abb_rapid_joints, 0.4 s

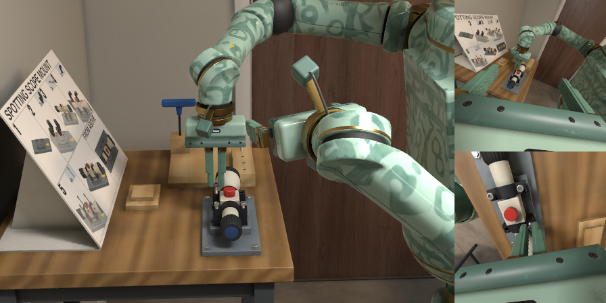R joints 105 20 -104 90 -111 93 -49, 503 -71 85, 1 0 -100, 100 0 1, 8. L joints 20 63 18 113 -68 90 -67, 397 285 326, 19 -96 -18, -97 -21 10, 110. Torso joints 319. Base. Camera 510 1241 666, -2 -93 -37, -100 3 -1
T_ROB_R: MoveAbsJ [105.0,20.2,-104.5,90.2,-111.3,93.1,-49.4], vmax, fine, tool0;
T_ROB_R: g_MoveTo 8.3;
T_ROB_L: MoveAbsJ [20.1,63.2,18.1,113.2,-68.3,89.8,-66.9], vmax, fine, tool0;
T_ROB_L: g_MoveTo 110.0;
Set_torso [319.3];
Set_base [0.0,0.0,0.0];

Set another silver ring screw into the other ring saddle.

T_ROB_R: MoveAbsJ [104.2,20.2,-104.7,90.2,-111.7,92.4,-49.0], vmax, fine, tool0;
T_ROB_R: g_MoveTo 0.4;
